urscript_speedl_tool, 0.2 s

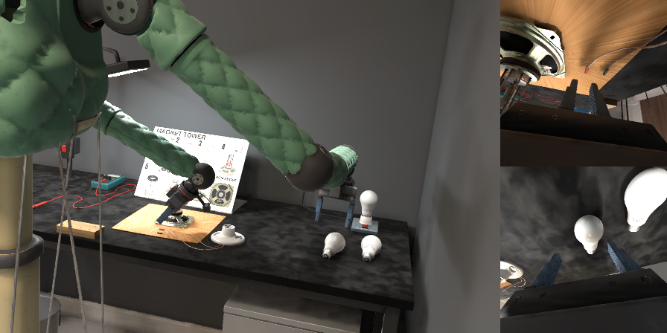R 315 555 1651, -11 97 -22, 92 1 -39, 88. L -242 612 1706, -59 79 15, -24 0 -97, 24. Base. Camera 659, 2 23 97, 100 -8 0

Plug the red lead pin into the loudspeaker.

speedl(in_tool([0.021, 0.059, 0.045, 0.01, -0.03, 0.24]), a=5) # right
rq_move(52) # right
speedl(in_tool([0.002, -0.002, 0.001, 0.00, 0.00, 0.00]), a=5) # left
rq_move(200) # left
set_base([0.000, 0.000, 0.00])
